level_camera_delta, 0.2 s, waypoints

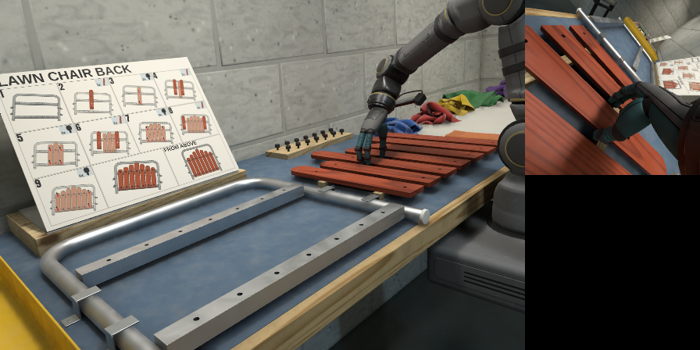R 240 257 973, 0 100 -1, -75 -1 -66, 54, tips 13 6 105, 20 72 106, 5 73 105. Base. Camera 289, -3 27 96, 100 10 0

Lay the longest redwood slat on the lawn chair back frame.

R500506500501499500501t500499500i500500500m500500500 B501500500
